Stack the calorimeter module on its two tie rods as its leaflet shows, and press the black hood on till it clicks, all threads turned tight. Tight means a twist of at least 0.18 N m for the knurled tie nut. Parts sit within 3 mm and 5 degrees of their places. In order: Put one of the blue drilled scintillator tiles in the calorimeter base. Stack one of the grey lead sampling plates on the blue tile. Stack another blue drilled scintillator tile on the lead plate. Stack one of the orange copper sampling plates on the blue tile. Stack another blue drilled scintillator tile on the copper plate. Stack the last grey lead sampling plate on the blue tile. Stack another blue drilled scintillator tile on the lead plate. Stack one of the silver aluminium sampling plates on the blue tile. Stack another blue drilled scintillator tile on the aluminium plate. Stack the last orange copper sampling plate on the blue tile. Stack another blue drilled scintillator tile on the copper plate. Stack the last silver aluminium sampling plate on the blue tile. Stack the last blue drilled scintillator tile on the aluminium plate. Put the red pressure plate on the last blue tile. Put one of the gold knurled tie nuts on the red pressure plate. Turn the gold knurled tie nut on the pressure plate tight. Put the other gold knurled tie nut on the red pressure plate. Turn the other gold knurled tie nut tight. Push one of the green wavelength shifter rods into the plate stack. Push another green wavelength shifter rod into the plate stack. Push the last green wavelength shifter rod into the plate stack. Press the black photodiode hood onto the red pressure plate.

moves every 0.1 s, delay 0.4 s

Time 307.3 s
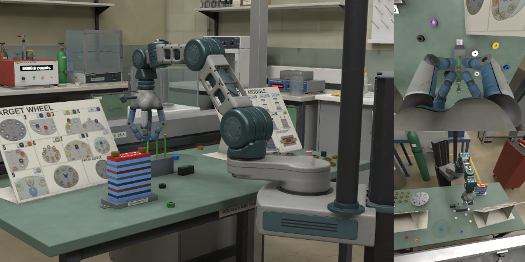C510 R458592732500600500506500600027t500477657i523500657m500523657r477500657e505521678

hold
Rt500505500i496500500m500495500r505500500
hold
Rt500505500i495500500m500495500r505500500
Rt500505500i495500500m500495500r505500500
Rt500505500i496500500m500495500r505500500
Rt500505500i495500500m500495500r505500500
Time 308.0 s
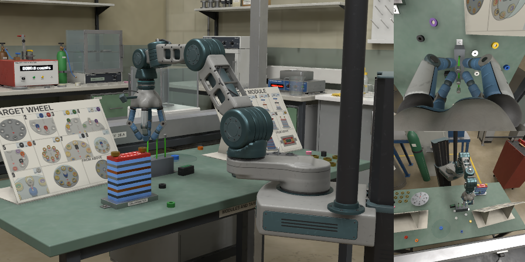C510 R458592732500600500506500600026t500478658i523500657m500522657r477500658e505521678

Rt500505500i495500500m500495500r505500500
Rt500501500i495500500m500499500r503500500
Rt500503499i497500499m500496498r504500498
R500500500t500507496i491500495m500489494r511500494
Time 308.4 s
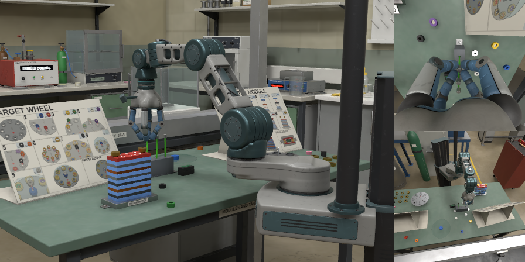C510 R458592732500600500506500600014t500484658i517500657m500517657r483500658e505521678

Rt500512493i485500490m500483490r517500490
Rt500513493i483500489m500481489r519500489
hold
Ri484500491
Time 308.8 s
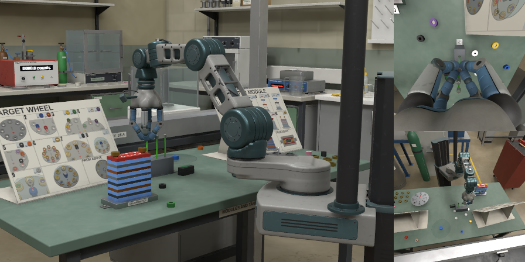C510 R458592732500600500506500600009t500486658i514500658m500515658r486500658e505521678

R500493500
R500482500
R500471500
R500464500
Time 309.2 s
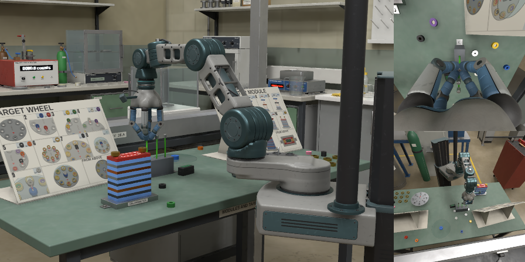C510 R458592732500600500506500600006t500488657i513500657m500513657r487500657e505521678

R500467500500498500500
R500477499500494500500e497502501
R498481490500487500500
R494477475500479500500
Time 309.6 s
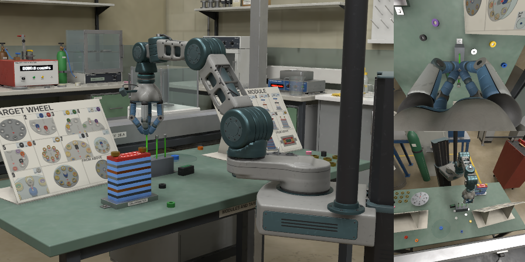C510 R458585732500600500506500600006t500488657i513500657m500513657r487500657e506520678

R493472460500472500500
R494470449500469500500
R493472444500468499500
R493473444499468499500
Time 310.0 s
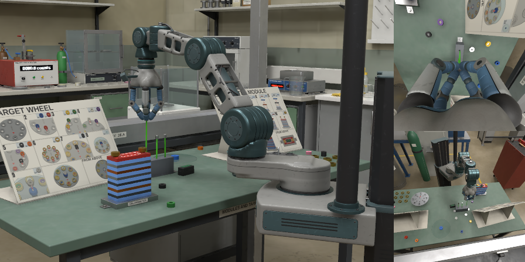C510 R458574732500600500500500600006t500488657i513500657m500513657r487500657e506520678

R492476446499467499500
R491478445499467500500
R490482442500468500500
R490486438500470499500
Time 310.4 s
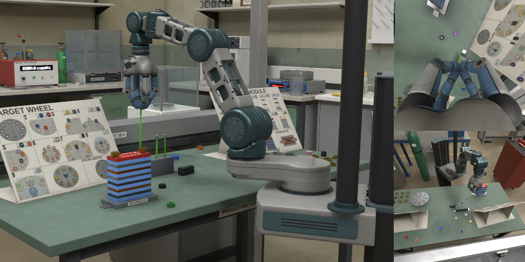C510 R454561710499600501454499589006t500488657i513500657m500513657r487500657e508513665

R491491437499472499500
R494496437499474500500
R497501446499477500500
R500504460500481500500
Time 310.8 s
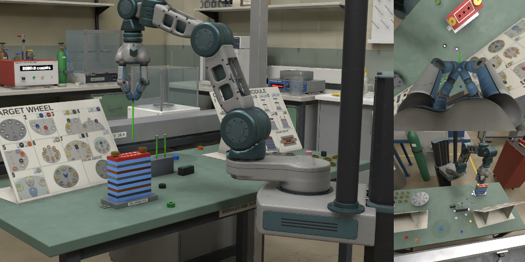C510 R450552687499600500418499557006t500488657i513500657m500513657r487500657e510510653

R500506478500486500500
R500505490499491500500
R500503497499495500500
hold
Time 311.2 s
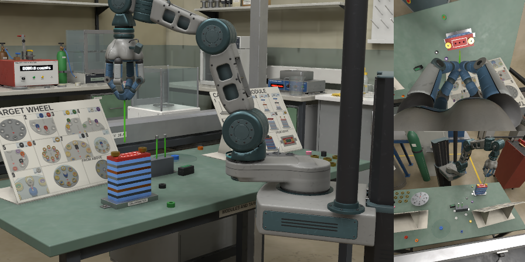C510 R447550661500600500402500522006t500488657i513500657m500513657r487500657e513508642

hold
R500506501
R500512502
R500513502e502501496
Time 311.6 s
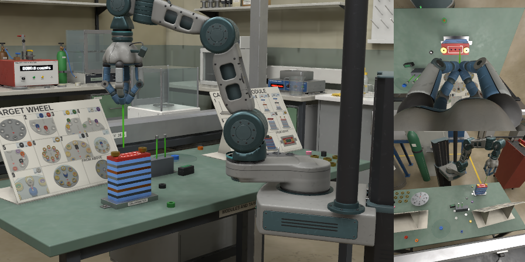C510 R447552654500600500400500507006t500488657i513500657m500513657r487500657e515507639

R501511501
R500510500
R500508500
R500505501
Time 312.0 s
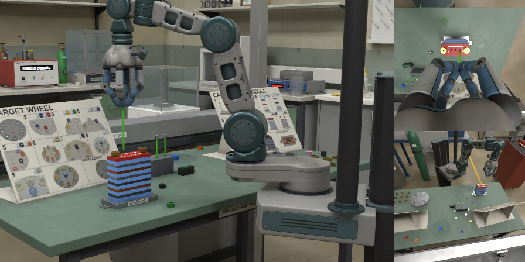C510 R447554655500600500400500506006t500488657i513500657m500513657r487500657e515507639

hold
hold
hold
hold
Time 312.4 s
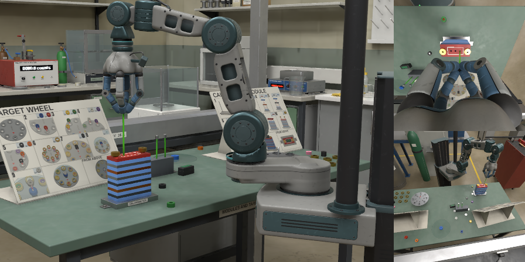C510 R447559655500600500400500506006t500488657i513500657m500513657r487500657e516507638

R500510499
R500521499
R500529499
R500531499
R501533500
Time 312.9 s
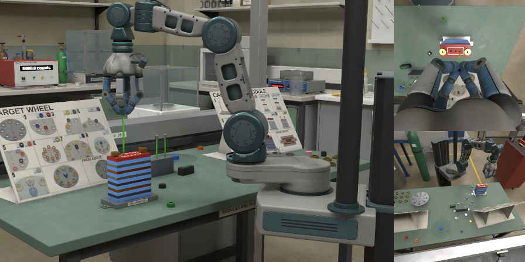C510 R447559655500600500400500506006t500488657i513500657m500513657r487500657e516507638

R500534500
R500533499
R500530499
R500522500
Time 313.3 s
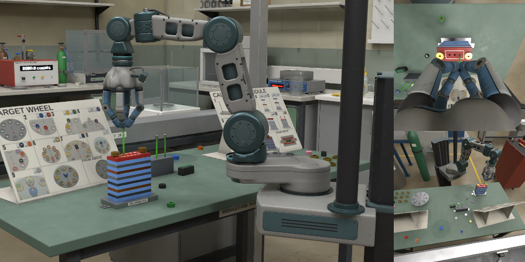C510 R447570655500600500400500506006t500488657i513500657m500513657r487500657e517507637

R501514500
R501507500
hold
hold
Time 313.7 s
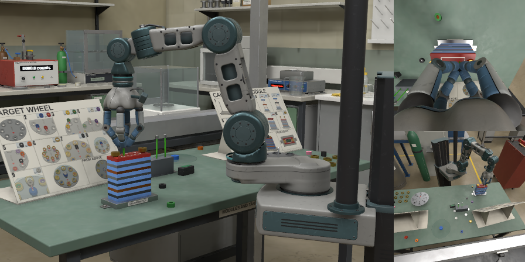C510 R447584655500600500400500506006t500488657i513500657m500513657r487500657e516507637

hold
Rt500506497i492500496m500491495r510500495
Rt500501500i501500500m500501500r501500500
Rt500498500i502500500m500502500r498500500
